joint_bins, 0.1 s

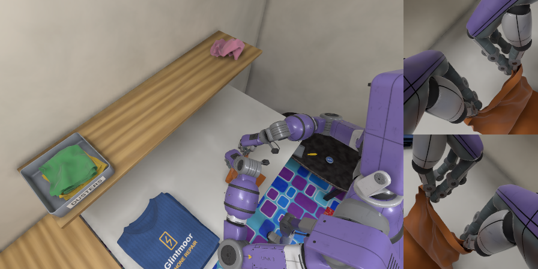R joints 63 41 -52 121 38 -76 41, 466 -71 912, -3 7 -100, 92 40 0, 0, tips 14 46 123, 22 51 126, 6 52 126, -12 47 122. L joints 65 30 -53 118 34 -82 40, 468 17 922, -4 -6 -100, -91 42 1, 0, tips 13 -44 124, 22 -48 125, 9 -54 126, -12 -47 122. Torso joints 452. Base. Camera 305 451 1826, 36 -42 -83, -76 -65 0

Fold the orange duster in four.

125 130 127 132 125 128 130 0 128 128 128 128 128 128 128 128 128 128 128 128 125 129 127 132 125 128 130 0 128 128 128 128 128 128 128 128 128 128 128 128 128 128 128 128
